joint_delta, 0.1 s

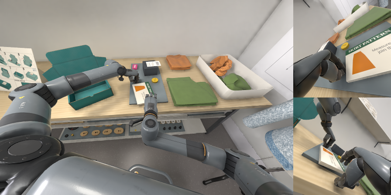R joints 34 23 -78 109 -38 -80 88, 490 93 836, 61 10 -79, 78 11 62, 53, tips 17 13 123, 27 82 125, 6 82 124, -16 83 121. L joints 48 66 -53 93 88 -39 -14, 667 239 827, 12 -9 -99, -72 67 -15, 0, tips 15 -47 120, 24 -51 124, 6 -52 124, -13 -51 121. Torso joints 569. Base. Camera 125 18 1320, 64 16 -76, 24 -97 0

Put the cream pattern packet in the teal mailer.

R499499499494500503503502t500499500i500500500m500500500r500499500 L486514497531487506523500t508469480i498523488m500513493r499500500
